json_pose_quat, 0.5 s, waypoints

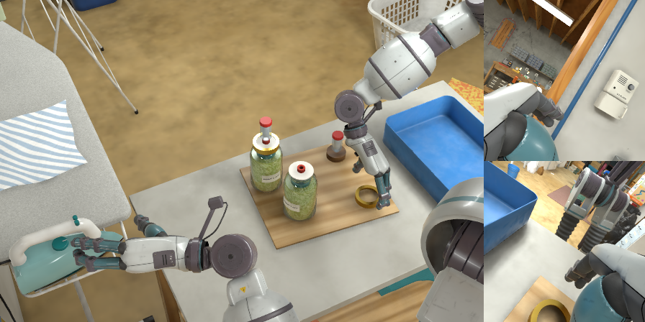R 454 -239 70, 1 0 -100, -91 41 -1, 119, tips 22 -14 152, 30 128 154, 6 129 155. L 628 502 474, 95 0 -31, -10 -95 -31, 119, tips 21 14 152, 30 -130 154, 6 -130 154. Base. Camera -82 897 1481, 46 -51 -73, -77 -64 -4
{"right": {"position": [0.454, -0.239, 0.070], "rotation": [0.001, -0.543, 0.840, -0.003], "gripper": 0.119, "thumb": [0.022, -0.014, 0.152], "index": [0.030, 0.128, 0.154], "middle": [0.006, 0.129, 0.155]}, "left": {"position": [0.628, 0.502, 0.474], "rotation": [0.095, -0.800, 0.132, -0.578], "gripper": 0.119, "thumb": [0.021, 0.014, 0.152], "index": [0.030, -0.130, 0.154], "middle": [0.006, -0.130, 0.154]}, "base": [0.000, 0.000, 0.000]}

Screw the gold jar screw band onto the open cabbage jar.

{"right": {"position": [0.455, -0.240, 0.040], "gripper": 0.102, "thumb": [0.021, -0.003, 0.153], "index": [0.030, 0.117, 0.154], "middle": [0.006, 0.119, 0.154]}, "left": {"thumb": [0.021, 0.013, 0.152]}}
